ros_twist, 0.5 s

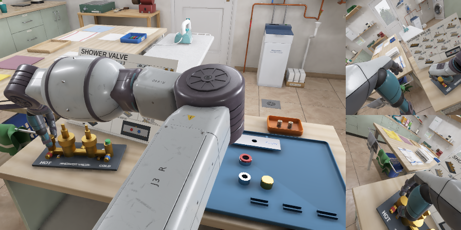R 725 191 71, 1 -2 -100, 85 53 -1, 30, tips 21 33 152, 35 83 154, 8 83 154. L 674 348 314, 0 0 -100, -100 0 0, 119, tips 21 14 152, 30 -130 154, 6 -130 154. Camera 165 -341 547, 84 19 -51, 22 -98 -1

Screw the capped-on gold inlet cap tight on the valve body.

right_twist: {linear: {x: 0.002, y: 0.000, z: 0.001}, angular: {x: 0.00, y: 0.00, z: 0.75}}
right_gripper: {position: 0.030}
right_thumb: {thumb_x: 0.002, thumb_y: 0.000, thumb_z: 0.002}
right_index: {index_x: -0.002, index_y: 0.001, index_z: 0.001}
right_middle: {middle_x: 0.001, middle_y: 0.003, middle_z: 0.000}
left_twist: {linear: {x: 0.000, y: 0.000, z: 0.000}, angular: {x: 0.00, y: 0.00, z: 0.00}}
left_gripper: {position: 0.119}
left_thumb: {thumb_x: 0.000, thumb_y: 0.000, thumb_z: 0.000}
left_index: {index_x: 0.000, index_y: 0.000, index_z: 0.000}
left_middle: {middle_x: 0.000, middle_y: 0.000, middle_z: 0.000}
